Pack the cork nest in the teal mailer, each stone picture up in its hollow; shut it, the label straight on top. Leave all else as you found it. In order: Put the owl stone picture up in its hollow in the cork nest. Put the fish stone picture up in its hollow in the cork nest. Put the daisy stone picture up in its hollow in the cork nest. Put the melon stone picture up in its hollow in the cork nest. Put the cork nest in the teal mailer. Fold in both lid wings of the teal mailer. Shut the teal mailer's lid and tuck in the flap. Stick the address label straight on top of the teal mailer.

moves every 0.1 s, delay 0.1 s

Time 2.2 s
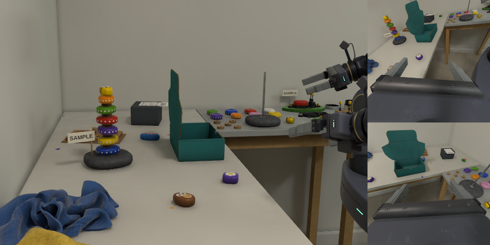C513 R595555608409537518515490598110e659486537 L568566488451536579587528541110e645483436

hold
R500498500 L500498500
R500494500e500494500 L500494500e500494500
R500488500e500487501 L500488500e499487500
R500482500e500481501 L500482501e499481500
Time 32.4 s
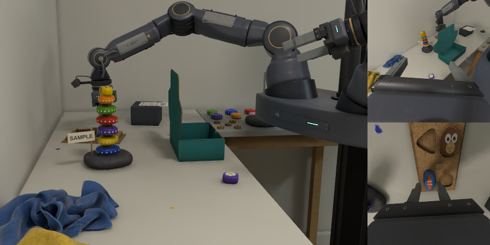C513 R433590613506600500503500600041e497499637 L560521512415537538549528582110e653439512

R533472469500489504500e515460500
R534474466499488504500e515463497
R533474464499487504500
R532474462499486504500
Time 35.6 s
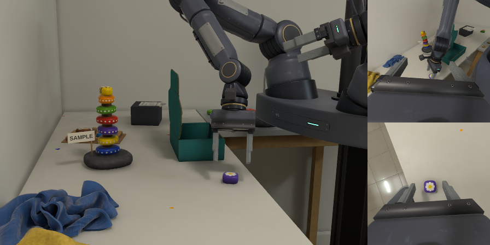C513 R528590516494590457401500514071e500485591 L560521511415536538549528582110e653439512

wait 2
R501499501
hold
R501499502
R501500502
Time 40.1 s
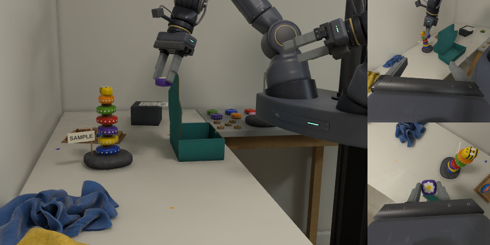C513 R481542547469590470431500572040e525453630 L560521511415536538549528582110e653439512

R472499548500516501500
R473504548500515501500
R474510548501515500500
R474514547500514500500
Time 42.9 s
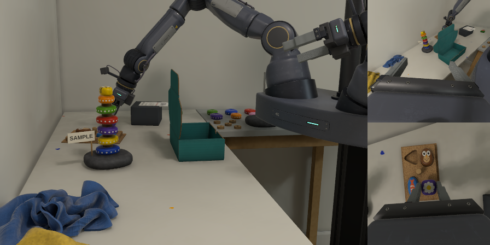C513 R432590627456590502506500600040e508480646 L560521512415537538549528582110e653439512

R501498499
hold
hold
R503508499
R504518499
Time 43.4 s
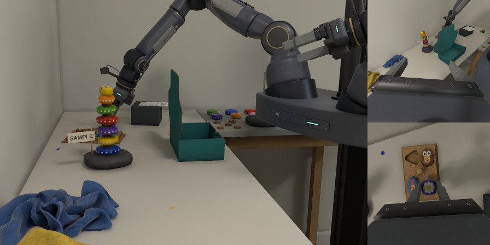C513 R432590627456590502506500600040e508480646 L560521512415537538549528582110e653439512

R503520499
R502515499500499500510
R502508499500499500508
hold
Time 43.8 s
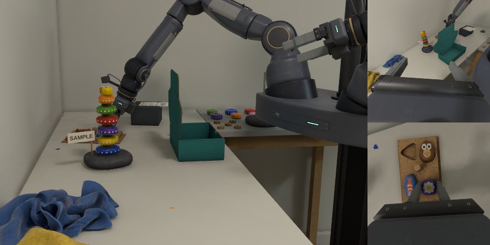C513 R433598626457590502505500600040e505484644 L560521512415537538549528582110e653439512

R501499500
hold
hold
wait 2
R501486500
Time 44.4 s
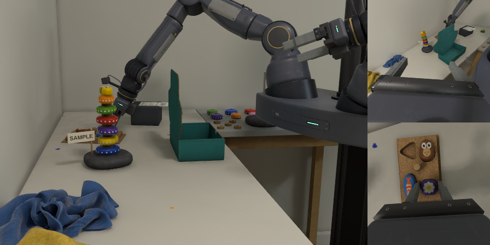C513 R433598626457590502505500600048e505485644 L560521512415537538549528582110e653439512

R502473502500501501525
R507467511500506501500
R514471522500512501500
R518479531500516500500
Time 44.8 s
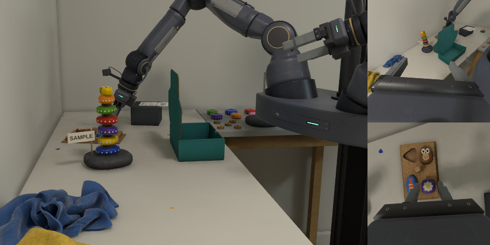C513 R434589628456590504509500600053e509478645 L560521512415537538549528582110e653439512

R521484535500518500500
R522488536500519501500
R522489536501519501500
R521490535501518500500
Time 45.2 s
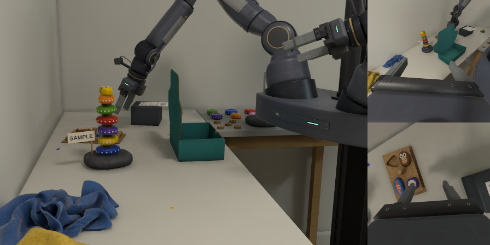C513 R442582643457589515534500594073e515469645 L560521512415537538549528582110e653439512

R522491537500519500500
R522492537500519501500
R521493536501519501500
R521494535501519500500
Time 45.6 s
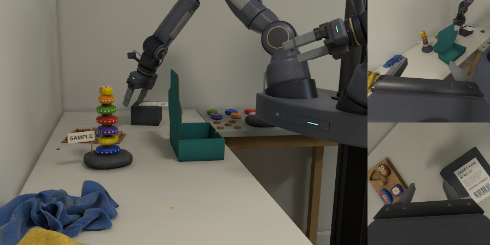C513 R451579658462589526558501581073e520464645 L560521512415537538549528582110e653439512

R521494536501519500500
R522495535501519501500
R522497535501519501500
R522498534500519500500
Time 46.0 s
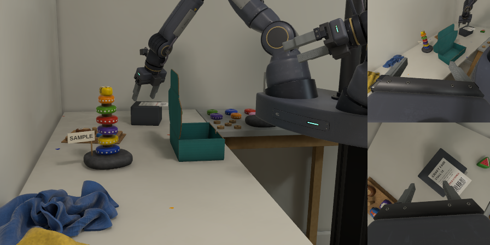C513 R460577673471588537578500562073e523462646 L560521512415537538549528582110e653439512

R522498535500519500500
R521499534501519500500
R522501534501519500500
R522503534501518500500
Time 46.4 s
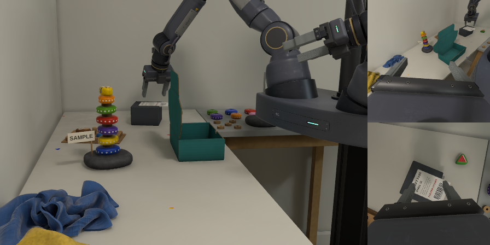C513 R469576688482588544593500538073e525462649 L560521512415536538549528582110e653439512

R523503535501519500500
R523504535501519501500
R524505534501519500500
R524507534501519500500
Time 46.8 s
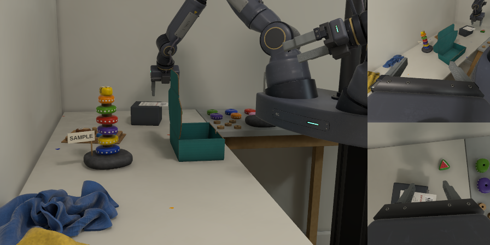C513 R478578702494587548599500511073e524465652 L560521512415537538549528582110e653439512

R523508534501519500500
R523510532501518500500
R522513530501516500500
R515518520501511500500
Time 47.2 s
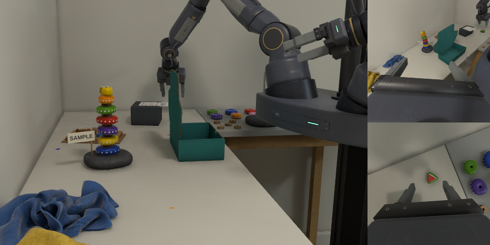C513 R488582717508587549599500483073e523471658 L560521512415537538549528582110e653439512

R507520510500506500500
R502514503
hold
R501500499
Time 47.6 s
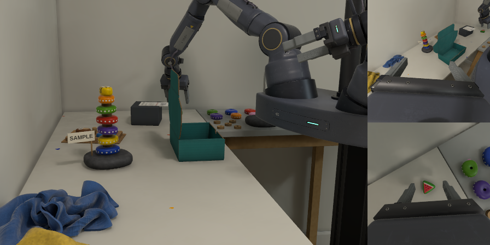C513 R492590723514587548596500472073e521478662 L560521512415537538549528582110e653439512

hold
hold
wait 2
R500509500500500500490
R500519500
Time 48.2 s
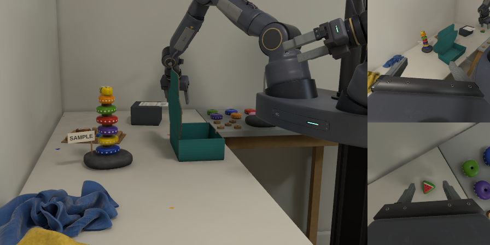C513 R492590723514587548596500472073e521478662 L560521512415537538549528582110e653439512

R500523501
R500518500
R501511499
hold
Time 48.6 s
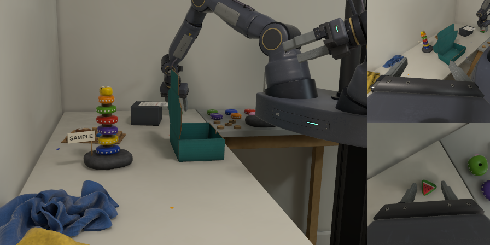C513 R492598723514587548596500472063e518485663 L560521512415537538549528582110e653439512

R501499500
R501499500501500500460
R501499500501500500460
R501499499500500500460
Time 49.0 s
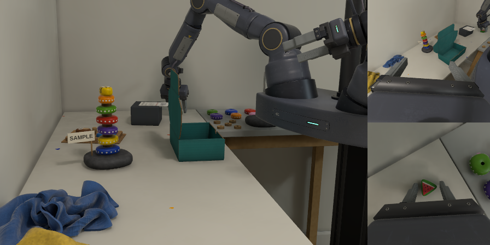C513 R492600723514586548596500472049e517486663 L560521512415537538549528582110e653439512

R501499500500500501490
R501499500500500501490
R501499500500500500490
hold
